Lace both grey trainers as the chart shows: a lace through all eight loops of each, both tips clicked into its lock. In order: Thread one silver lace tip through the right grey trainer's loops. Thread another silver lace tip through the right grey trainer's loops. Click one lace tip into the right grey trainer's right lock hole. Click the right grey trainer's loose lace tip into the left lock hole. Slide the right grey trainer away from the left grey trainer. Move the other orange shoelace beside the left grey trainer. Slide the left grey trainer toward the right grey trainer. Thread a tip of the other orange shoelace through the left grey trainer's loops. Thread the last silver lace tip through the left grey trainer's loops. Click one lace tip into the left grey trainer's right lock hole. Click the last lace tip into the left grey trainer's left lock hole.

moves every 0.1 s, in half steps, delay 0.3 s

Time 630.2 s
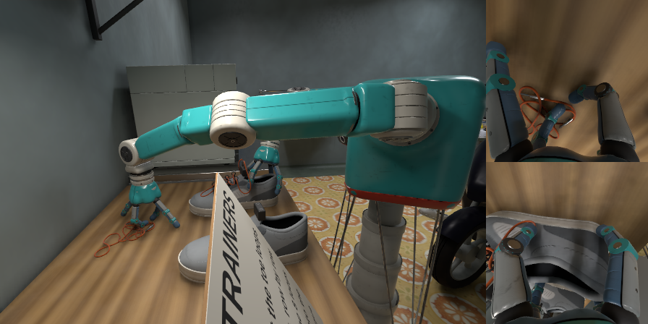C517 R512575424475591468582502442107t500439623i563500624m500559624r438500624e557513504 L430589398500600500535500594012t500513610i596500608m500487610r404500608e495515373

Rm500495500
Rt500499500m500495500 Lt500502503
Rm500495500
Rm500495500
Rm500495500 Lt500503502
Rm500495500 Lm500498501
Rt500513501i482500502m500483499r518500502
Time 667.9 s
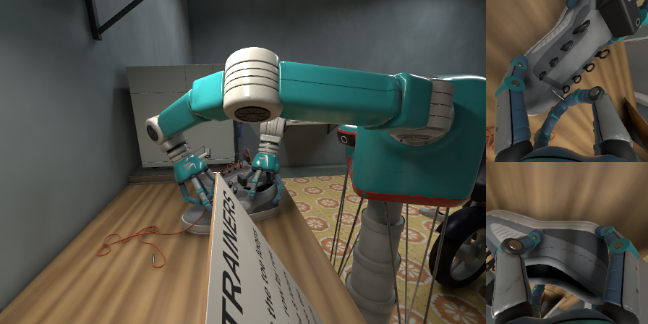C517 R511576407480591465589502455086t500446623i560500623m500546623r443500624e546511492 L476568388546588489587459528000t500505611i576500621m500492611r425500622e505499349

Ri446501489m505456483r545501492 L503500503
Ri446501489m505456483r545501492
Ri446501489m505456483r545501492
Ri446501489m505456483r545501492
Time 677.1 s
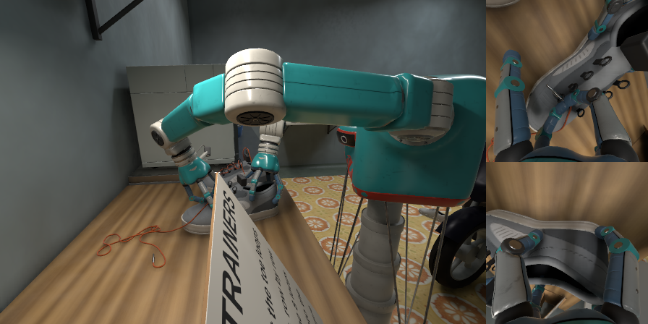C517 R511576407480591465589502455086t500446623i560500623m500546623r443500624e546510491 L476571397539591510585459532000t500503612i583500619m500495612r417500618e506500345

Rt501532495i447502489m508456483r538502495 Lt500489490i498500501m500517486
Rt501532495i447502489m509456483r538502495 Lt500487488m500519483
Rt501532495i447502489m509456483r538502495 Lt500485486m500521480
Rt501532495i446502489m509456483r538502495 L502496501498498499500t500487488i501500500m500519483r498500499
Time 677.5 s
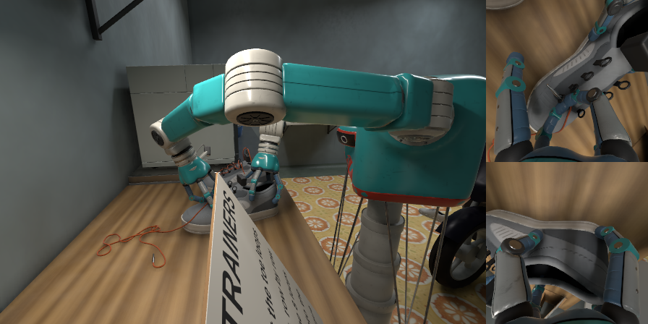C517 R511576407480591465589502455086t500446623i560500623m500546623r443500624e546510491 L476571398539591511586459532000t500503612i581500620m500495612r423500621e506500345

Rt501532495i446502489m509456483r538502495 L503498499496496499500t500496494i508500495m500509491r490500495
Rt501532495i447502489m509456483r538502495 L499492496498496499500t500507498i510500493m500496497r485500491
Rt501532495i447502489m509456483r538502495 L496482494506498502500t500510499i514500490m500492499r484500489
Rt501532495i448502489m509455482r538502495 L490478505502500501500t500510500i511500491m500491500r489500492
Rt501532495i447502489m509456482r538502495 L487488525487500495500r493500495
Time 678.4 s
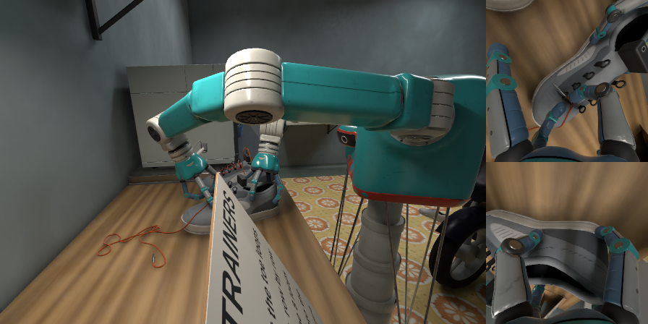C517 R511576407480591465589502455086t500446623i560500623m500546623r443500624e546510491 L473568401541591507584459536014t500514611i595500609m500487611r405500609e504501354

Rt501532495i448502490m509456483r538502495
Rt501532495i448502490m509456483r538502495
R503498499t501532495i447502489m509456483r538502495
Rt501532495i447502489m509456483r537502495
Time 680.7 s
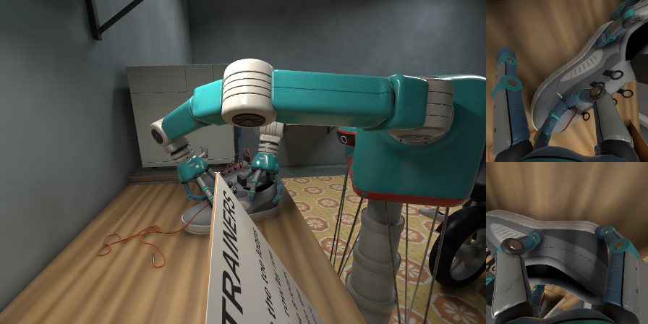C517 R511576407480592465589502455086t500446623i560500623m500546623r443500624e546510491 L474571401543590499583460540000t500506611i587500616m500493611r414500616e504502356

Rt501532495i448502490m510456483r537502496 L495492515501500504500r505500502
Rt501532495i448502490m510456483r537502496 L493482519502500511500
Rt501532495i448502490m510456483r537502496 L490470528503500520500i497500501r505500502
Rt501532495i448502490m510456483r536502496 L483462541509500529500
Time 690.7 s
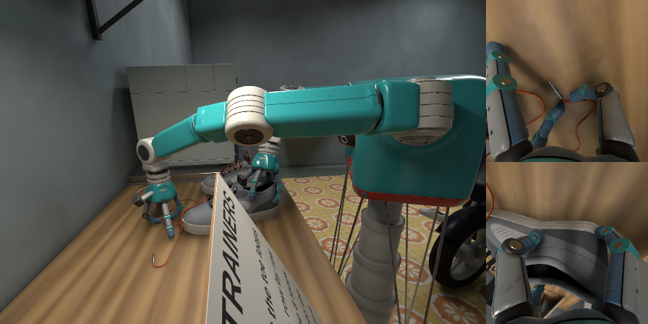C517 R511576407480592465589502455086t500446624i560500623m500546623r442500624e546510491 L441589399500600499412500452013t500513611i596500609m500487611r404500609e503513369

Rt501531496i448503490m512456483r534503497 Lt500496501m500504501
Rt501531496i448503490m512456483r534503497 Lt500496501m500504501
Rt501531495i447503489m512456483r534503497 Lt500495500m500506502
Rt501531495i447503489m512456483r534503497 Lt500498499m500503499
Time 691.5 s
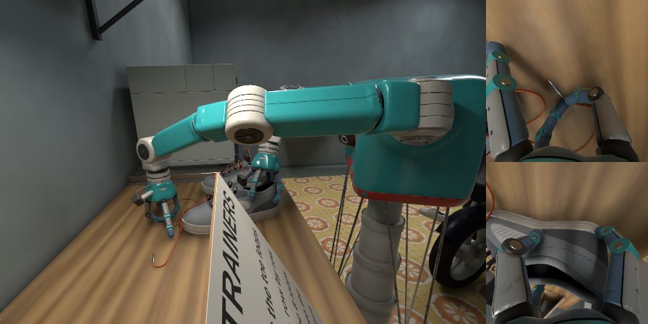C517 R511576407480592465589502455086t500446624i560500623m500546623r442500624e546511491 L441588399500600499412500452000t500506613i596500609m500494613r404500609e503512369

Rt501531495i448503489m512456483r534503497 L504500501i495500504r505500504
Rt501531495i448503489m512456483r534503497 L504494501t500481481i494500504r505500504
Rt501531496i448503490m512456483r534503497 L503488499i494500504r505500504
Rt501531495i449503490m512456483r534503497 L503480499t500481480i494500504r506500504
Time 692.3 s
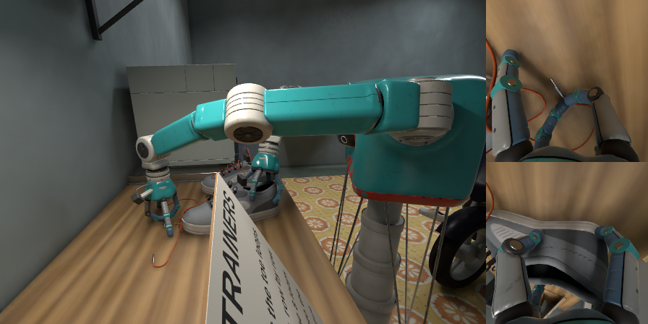C517 R511576407480592465589502455086t500446624i560500623m500546623r442500624e546510491 L441586399500600499412500453000t500504613i584500618m500495612r414500617e503510368

Rt501531496i448503490m512456483r534503497 L502478501i496500502
Rt501531496i448503490m512456483r534503497 Lr503500501
Rt501531495i447503489m512456483r534504497
Rt501531495i448503489m512456483r534504497 Lr503500501
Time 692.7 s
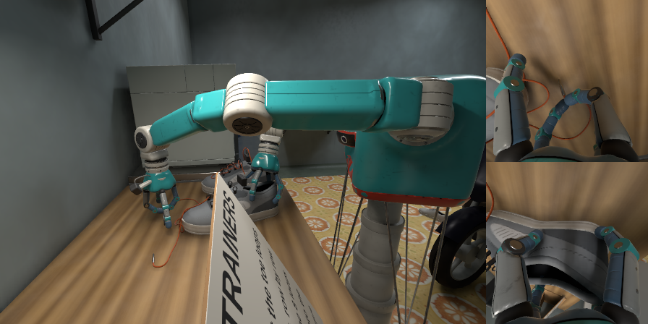C517 R511576407480592465589502455086t500446624i560500623m500546623r442500624e546510491 L441580399500600499412500453000t500504613i577500621m500495612r420500620e503506367

Rt501531496i448503490m512456483r534504497 Lr502500501
Rt501531496i448503490m512456483r534504497
Rt501531495i448503489m512456483r534504497 L503494499t500484483i503500499m500523475r498500499
Rt501531495i448503489m512456483r534504497 L503488499t500494491i511500494m500511488r490500495
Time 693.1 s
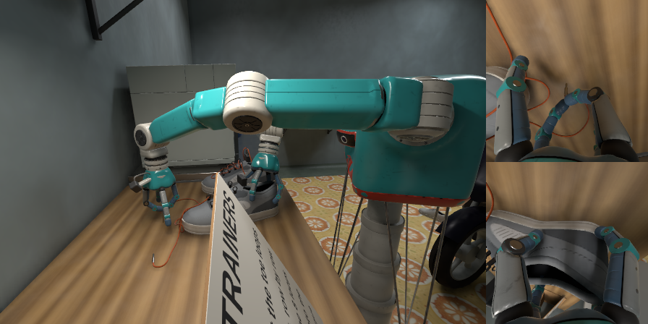C517 R511576407480592465589502455086t500446624i560500623m500546623r442500624e546510491 L441579399500600499412500453000t500505613i575500622m500495612r423500621e503506367

Rt501531496i448503490m512456483r534504497 L501484498t500506497i515500491m500496497r484500490
Rt501531496i448503490m512456483r534504497 L500484500t500510499i515500490m500491499r486500491
Rt501531495i448503489m512456483r534504497 L502488501t500510500i511500492m500489500r489500492
Rt501531495i448503489m512456483r534504497 Lt500506501i508500494m500492502r493500494
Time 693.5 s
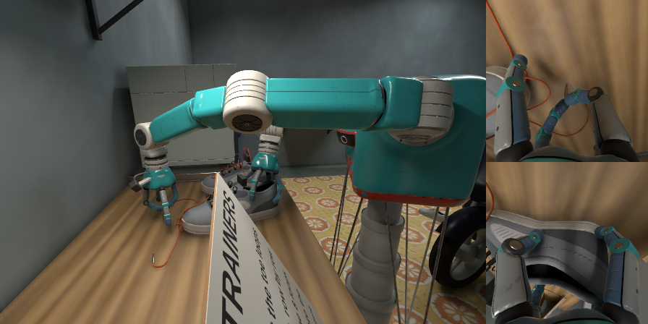C517 R511576407480592465589502455086t500446624i560500623m500546623r442500624e546510491 L441578399500600499412500453000t500506612i581500619m500494612r418500619e503505367

Rt501531495i448503489m512456483r534504497 Lt500501500m500497501
Rt501531495i448503489m512456483r534504497
Rt501531496i448503490m512456483r534504497
Rt501531496i448503490m512456483r534504497
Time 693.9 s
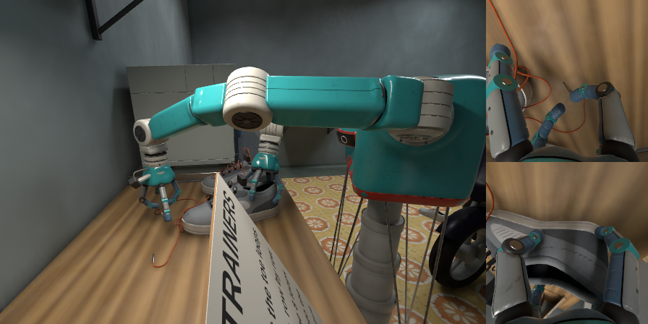C517 R511576407480592465589502455086t500446624i560500623m500546623r442500624e546510491 L441577399500600499412500453016t500515611i594500610m500486611r406500610e503504367

Rt501531495i448503489m512456483r534504497
Rt501531495i448503489m512456483r534504497
Rt501531495i448503489m512456483r534504497 Lr500500501
Rt501531496i448503490m512456483r534504497
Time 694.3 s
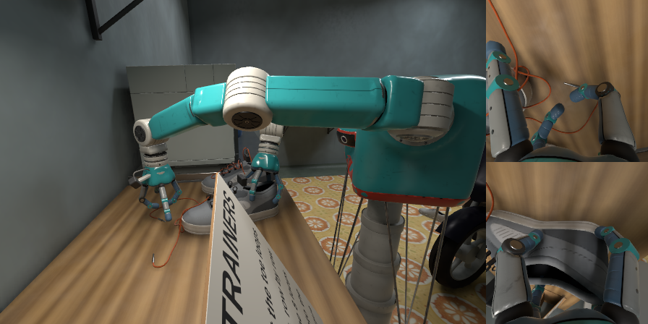C517 R511576407480592465589502455086t500446624i560500623m500546623r442500624e546510491 L441577399500600499412500453016t500515611i597500608m500485611r404500608e503504367

Rt501531496i448503490m512456483r534504497
Rt501531495i448503489m512456483r534504497
Rt501531495i448503489m512456483r534504497
Rt501531495i448503489m512456483r534504497
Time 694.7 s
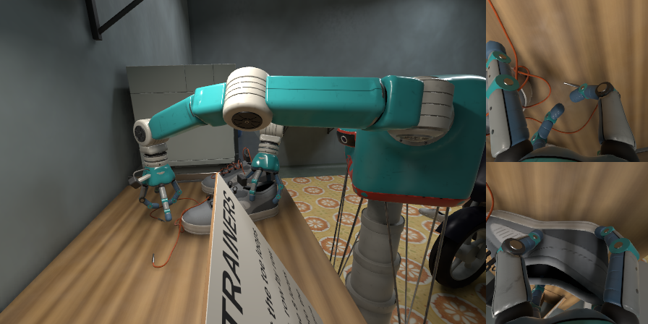C517 R511576407480592465589502455086t500446624i560500623m500546623r442500624e546510491 L441577399500600499412500453016t500515611i597500608m500485611r403500608e503504367

Rt501531496i448503490m512456483r534504497
Rt501531496i448503490m512456483r534504497 Lr500500499
Rt501531495i448503489m512456483r534504497 L500498500502498501500t500504500m500497500
Rt501531495i448503489m512456483r534504497 L500502500502490501500m500496500r499500499
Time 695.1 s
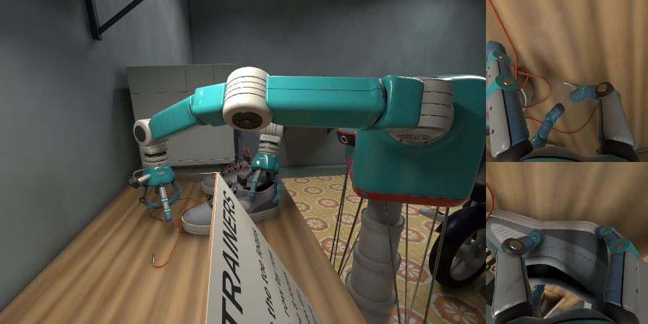C517 R511576407480592465589502455086t500446624i560500623m500546623r442500624e546510491 L441577399500600499412500453016t500515611i597500608m500485611r404500609e503504367

Rt501531495i448503489m512456483r534504497 L498508499500480500500
Rt501531496i448503490m512456483r534504497 L495518502500470500500
Rt501531496i448503490m512456483r534504497 L492528504500460500500
Rt501531496i447503489m512456483r534504497 L492532504500466500500
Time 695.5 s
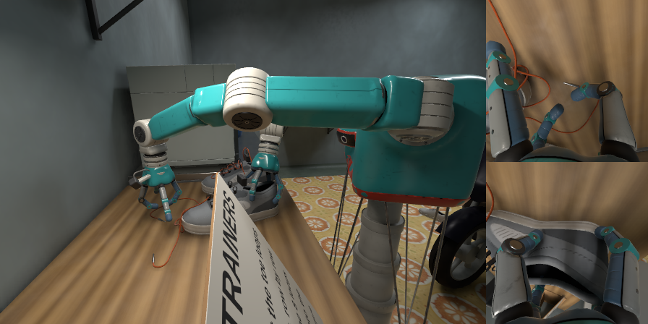C517 R511576407480592465589502455086t500446624i560500623m500546623r442500624e546510491 L441577399500600500413500450021t500517611i597500608m500483611r404500608e503505367

Rt501531495i448503489m512456483r534504497 L490530503499480502500
Rt501531496i448503490m512456483r534504497 L490526503499492502500
Rt501531496i448503490m512456483r534504497 L493524502
Rt501531496i448503490m512456483r534504497 L495516502
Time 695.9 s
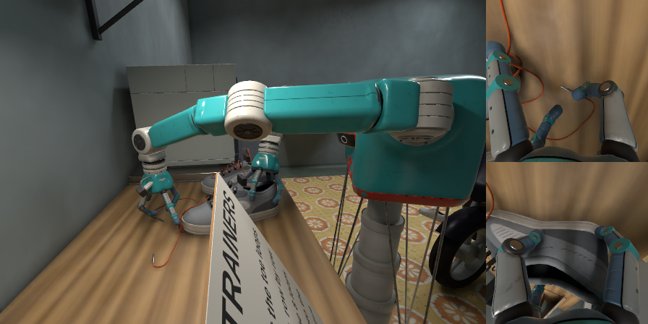C517 R511576407480592465589502455086t500446624i560500623m500546623r442500624e546510491 L439584400500600500429500430024t500519611i597500608m500481611r403500608e504514373

Rt501531496i448503489m512456483r534504497 L498510499e514544539
Rt501531496i448503490m512456483r534504497 Le511526523
Rt501531495i448503489m512456483r534504497 L503502499
Rt501531495i447503488m512456483r534504497
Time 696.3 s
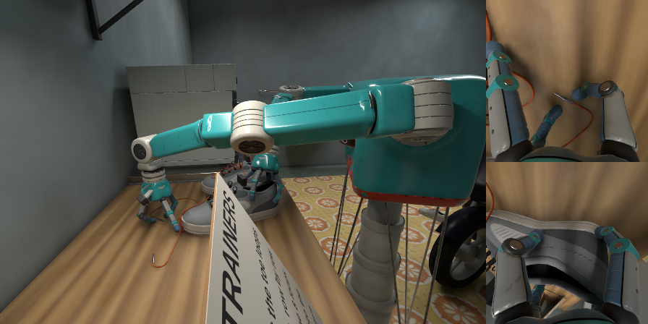C517 R511576407480592465589502455086t500446624i560500623m500546623r442500624e546510491 L437589400500600500430500428024t500519611i597500608m500481611r403500608e506521379

Rt501531496i447503489m512456483r534504497
Rt501531495i448504489m512456483r534504497
Rt501531495i448504489m512456483r534504497
Rt501531495i448504489m512456483r534504497 Lt500497500m500502501
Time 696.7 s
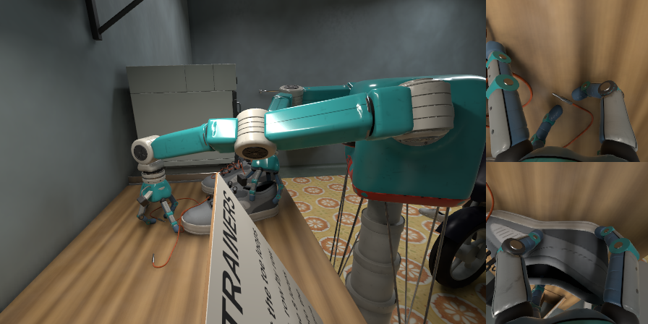C517 R511576407480592465589502455086t500446624i560500623m500546623r442500624e546510491 L437589400500600500430500428024t500518611i597500608m500482610r403500608e507524382

Rt501531495i448504489m512456483r534504497 Lt500495501m500504501
Rt501531495i448504489m512456483r534504497
Rt501531496i448504489m512456483r534504497 Lt500496501m500504501
Rt501531495i448504489m512456483r534504497 Lt500496500m500504500
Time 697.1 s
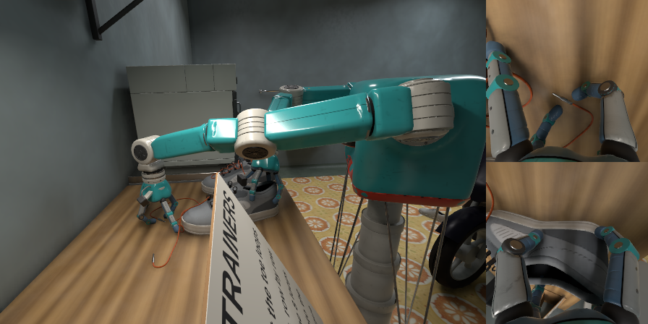C517 R511576407480592465589502455086t500446624i560500623m500546623r442500624e546511491 L437589400500600500430500428021t500517611i597500608m500482610r403500608e507524382

Rt501531495i448504489m512456483r534504497 Lt500496500m500504500
Rt501531496i448504490m512456483r534504497 Lt500496500m500504500
Rt501531496i449504490m512456483r534504497 Lt500496501m500504501
Rt501531496i448504490m512456483r534504497 L503500499t500496501m500504501
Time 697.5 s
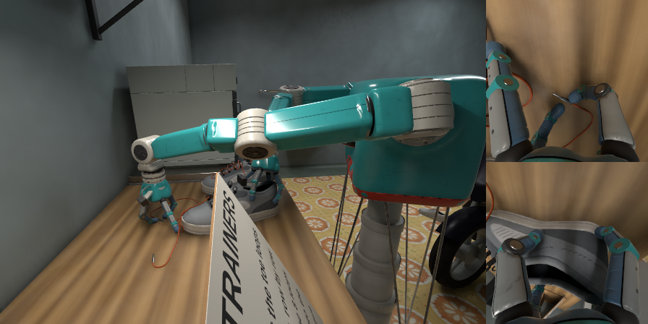C517 R511576407480592465589502455086t500446624i560500623m500546623r442500624e546511491 L437589400500600500430500428012t500512611i597500608m500487611r403500608e507524382

Rt501531495i448504489m512456483r534504497 Lt500496501m500504501
Rt501531495i448504489m512456483r534504497 Lt500498498m500503497r501500501
Rt501531495i448504489m512456483r534504497 Lt500498497i498500501m500505496r503500502
Rt501531495i448504489m512456483r534504497 Lt500496497i498500502m500507496r504500503
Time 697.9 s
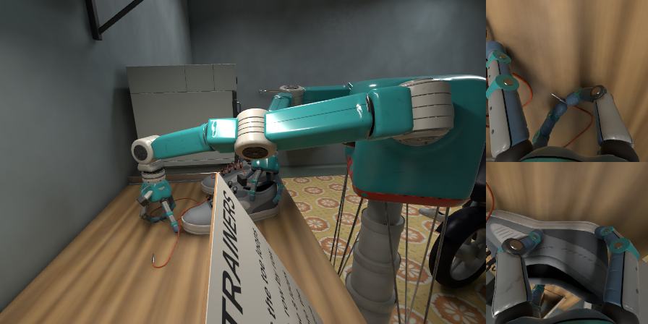C517 R511576407480592465589502455086t500446624i560500623m500546623r442500624e546510491 L437589400500600500431500428002t500507611i597500608m500491611r403500608e507524382

Rt501531496i449504490m512456483r534504497 Li498500502m500506497r504500503
Rt501531495i448504489m512456483r534504497 Lt500497499i497500502m500505498r501500501
Rt501531496i447504489m512456483r534504497 Lt500499499i499500501m500502499
Rt501531495i448504489m512456483r534504497 Lt500501500i501500499m500499500r499500499
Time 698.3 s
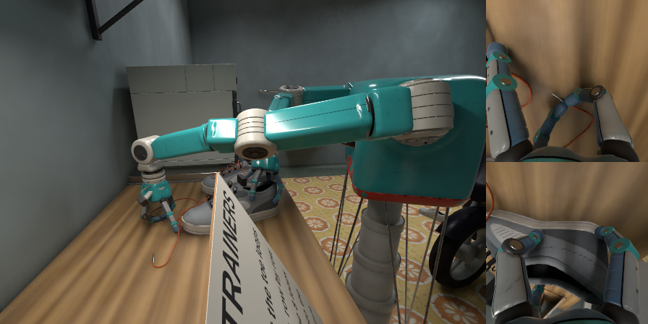C517 R511576407480592465589502455086t500446624i560500623m500546623r442500624e546510491 L437589400500600500430500428000t500506610i595500610m500492610r406500610e507524382

Rt501531495i448504489m512456483r534504497 Lt500502499m500498499
Rt501531495i448504489m512456483r534504497 Lt500504500m500496500
Rt501531496i448504490m512456483r534504497 Lt500505500i503500498m500495500
Rt501531496i448504490m512456483r534504497 Lm500495501
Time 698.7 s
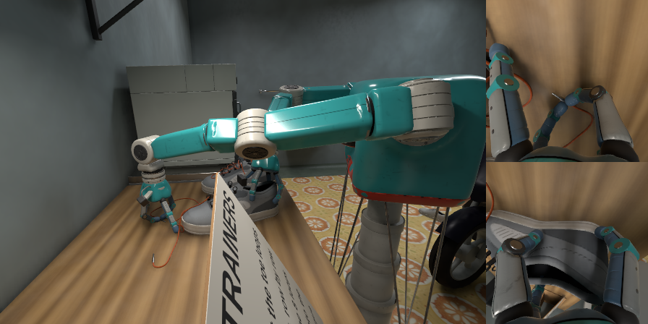C517 R511576407480592465589502455086t500446624i560500623m500546623r442500624e546510491 L437589400500600500430500428001t500506611i594500610m500492611r406500611e507524382

Rt501531495i448504489m512456483r534504497 Lt500504501i504500497m500496501
Rt501531495i448504489m512456483r534504497 Li500500499m500496501
Rt501531495i448504489m512456483r534504497 Li499500501
Rt501531495i448504489m512456483r534504497
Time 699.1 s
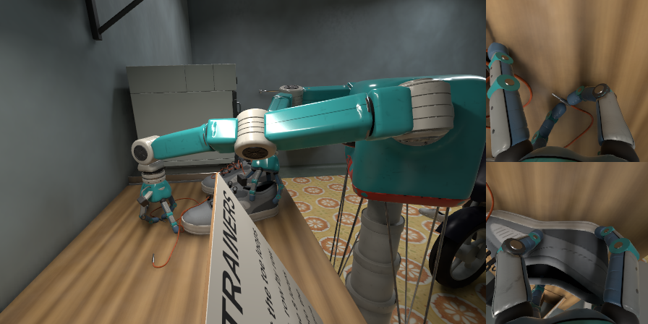C517 R511576407480592465589502455086t500446624i560500623m500546623r442500624e546510491 L437589400500600500430500428009t500510610i595500610m500488609r406500610e507525382

Rt501531496i448504489m512456483r534504497 Lr500500501
Rt501531495i448504489m512456483r534504497 Li501500499m500498502
Rt501531495i448504489m512456483r534504497
Rt501531495i448504489m512456483r534504497 Li501500499r501500500
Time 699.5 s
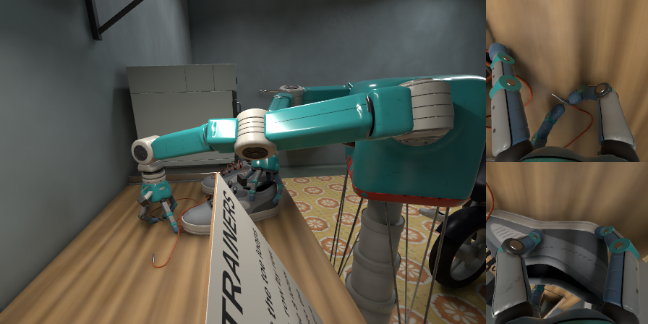C517 R511576407480592465589502455086t500446624i560500623m500546623r442500624e546510491 L437589400500600500430500428013t500512610i595500610m500486610r406500610e507524382

Rt501531496i448504489m512456483r534504497 Lt500499501i502500498m500500502r499500499
Rt501531495i448504489m512456483r534504497 Lt500497501m500503501
Rt501531495i448504489m512456483r534504497 Lt500496501
Rt501531496i448504489m512456483r534504497 Lt500496501m500504501
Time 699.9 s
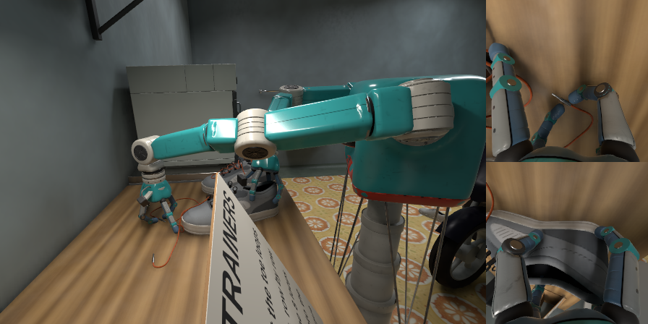C517 R511576407480592465589502455086t500446624i560500623m500546623r442500624e546510491 L437589400500600500430500428013t500512610i594500610m500486610r405500610e507524382

Rt501531496i448504489m512456483r534504497 Lt500496501m500504501
Rt501531495i448504489m512456483r534504497 Lt500496501m500504501
Rt501531496i448504489m512456483r534504497 Lt500496500m500504500
Rt501531496i448504489m512456483r534504497 Lt500498498m500504497
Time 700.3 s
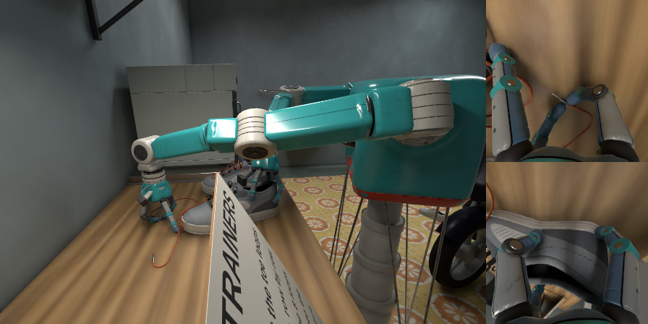C517 R511576407480592465589502455086t500446624i560500623m500546623r442500624e546510491 L437589400500600500430500428006t500508611i594500610m500489610r404500609e507524382

Rt501531496i448504489m512456483r534504497 Lt500498497i501500499m500505496r502500502
Rt501531495i448504489m512456483r534504497 L503498499t500496497i500500499m500507496r503500503e493486483
Rt501531496i448504490m512456483r534504497 L503492499i499500500m500506497e488468468
Rt501530496i446504488m512456483r534504497 L503486497e489464466
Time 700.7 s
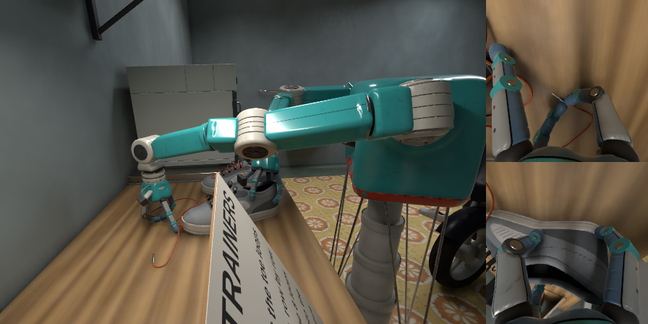C517 R511576407480592465589502455086t500446624i560500623m500546623r442500624e546510491 L437589400500600500430500428001t500505611i594500610m500491611r404500609e507524382

Rt501530495i450504490m512456483r534504497 L505480498
Rt501531496i449504490m512456483r534504497 L505472498t500495497i502500498m500508495
Rt501530496i447504489m512456483r534504497 L508468496
Rt501530496i447504489m512456483r534504497 L508464496t500494496i502500498m500509493r501500501
